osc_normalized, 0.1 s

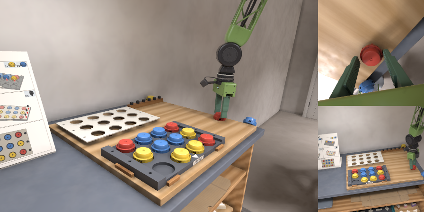R 837 -56 39, 0 0 -100, 22 -97 0, 54. Base. Camera 1021 793 301, 8 -96 -28, -99 -10 5

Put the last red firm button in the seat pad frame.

[0.000, 0.000, 0.000, 0.000, 0.000, 0.000, 0.49, 0.000, 0.000, 0.000]
